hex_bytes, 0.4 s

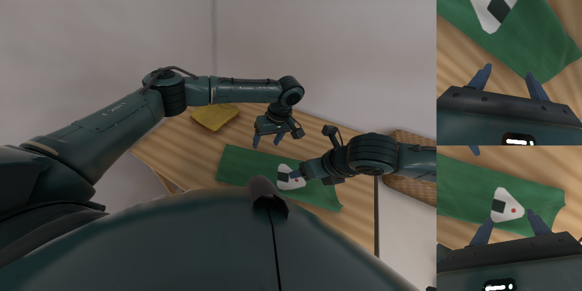R 275 419 212, -1 95 31, 98 -5 20, 73. L 176 423 334, -2 100 -2, -98 -2 -20, 73. Base. Head 14 53. Camera 1277, 0 79 61, 100 0 0

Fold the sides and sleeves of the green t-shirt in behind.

7F85C78E07198DAAF04F79507078D581E7E3AFA4F6800800800800800
